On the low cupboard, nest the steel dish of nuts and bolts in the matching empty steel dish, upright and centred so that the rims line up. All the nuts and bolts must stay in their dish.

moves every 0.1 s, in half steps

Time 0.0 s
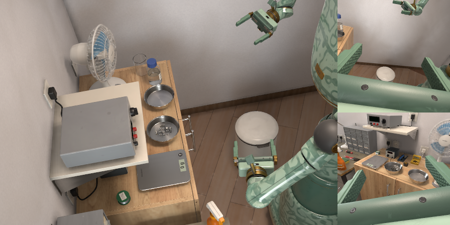C549 R548780597417507444444472578110e612706618 L537787460507510599600495493110e581728417

hold
R500502500 L500502500e500502500
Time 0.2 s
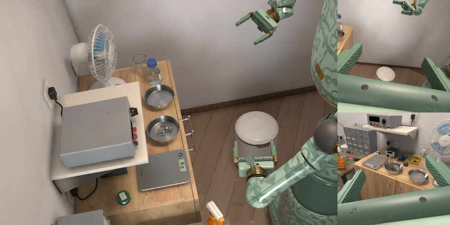C549 R548780597417507444444472578110e612706618 L537787460507510599600495493110e581728417

R500508500 L500508500e500508500
R502514499e500516500 L500516500e500516500
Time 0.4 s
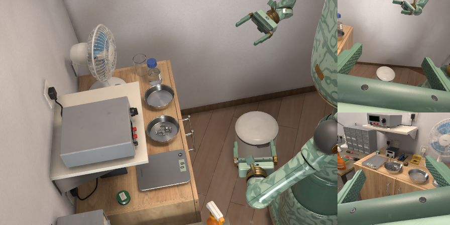C549 R548781597417507444444472578110e612707618 L537787460507510599600495493110e581729417

R502522499e498522501 L500522500e501526502
R500530500e498530501 L499530498e501534502
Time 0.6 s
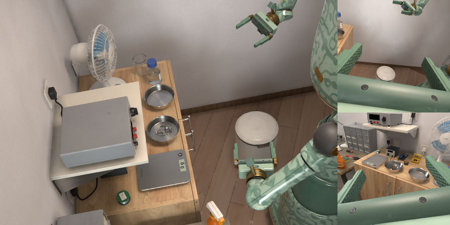C549 R548783597417507444444472578110e612710618 L537790460507510599600495493110e581731417

R500538500e498538501 L500540500e498540501
R500544500e499546498 L500546500e492536498
